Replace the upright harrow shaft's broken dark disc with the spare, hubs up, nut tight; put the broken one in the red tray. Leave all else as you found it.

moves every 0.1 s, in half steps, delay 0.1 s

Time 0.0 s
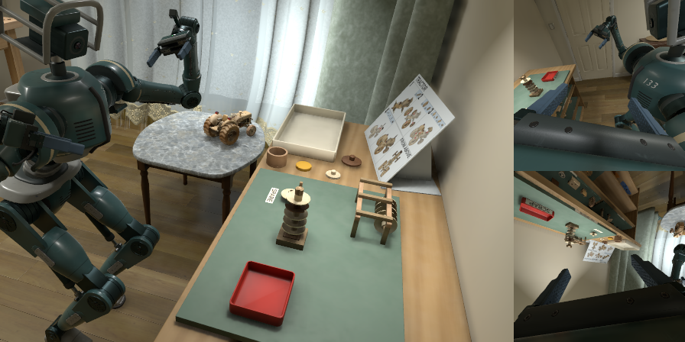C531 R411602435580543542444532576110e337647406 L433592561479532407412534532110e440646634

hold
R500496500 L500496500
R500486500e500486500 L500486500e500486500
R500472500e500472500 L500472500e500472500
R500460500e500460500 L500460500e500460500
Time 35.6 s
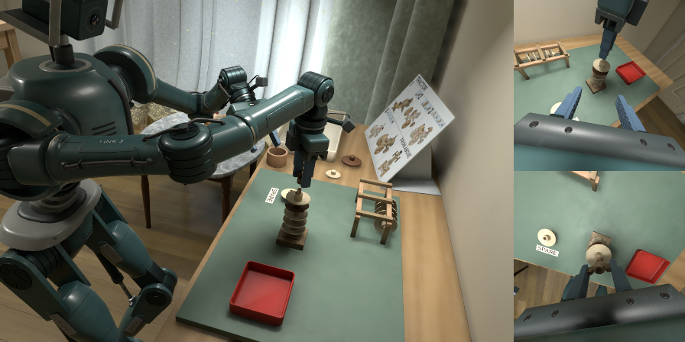C531 R533619443501600500531500405037e476580396 L513617473545557431416500445062e461630565

R531512418511508471500
R533516411512508468500 L501500497
R534518408512508466500 L507502489
R536518407512508466500 L515504476
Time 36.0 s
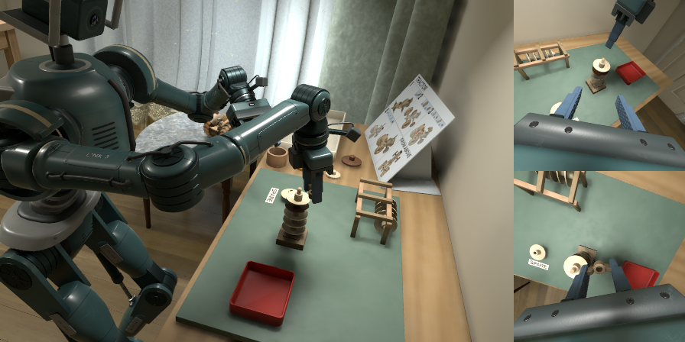C531 R539620427521598506526501403037e472583376 L513617473545557431416500445062e461630565

R536518407512508466500 L530508452
R534516408512508466500 L545510432
R534516406511510465500 L554512416
R534516406509510465500 L555514414
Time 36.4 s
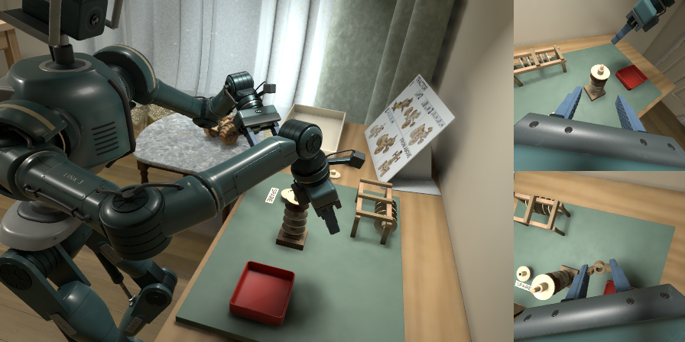C531 R547623407545589512520503402037e463589357 L519618464545557431416500445062e468631555

R534516408510508467500 L551524421
R534514408512508466500 L543530435
R532512413511508469500 L529530456
R527510423509508471500 L518524473
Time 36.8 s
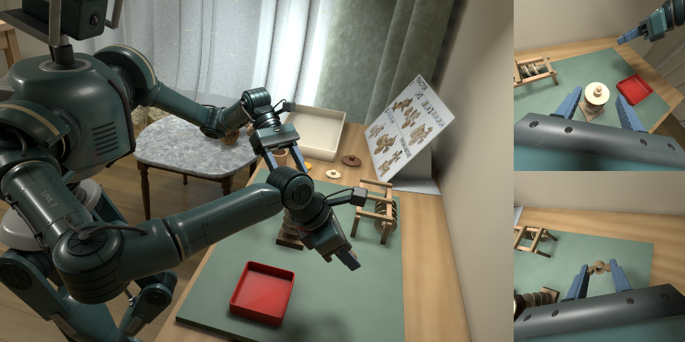C531 R554627387566573515515507401037e452596345 L530623447545557431416500445062e476632540

R519508445506506479500 L509514489
R511504465504504486500
R505502484
hold
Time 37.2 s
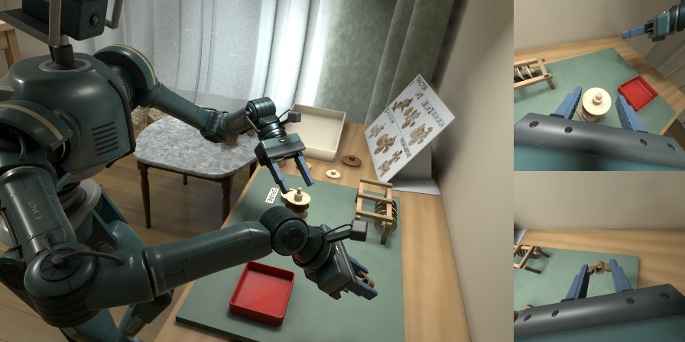C531 R559628375578561515512510401037e446600340 L532626443545557431416500445062e476633537

hold
hold
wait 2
R501500502
hold
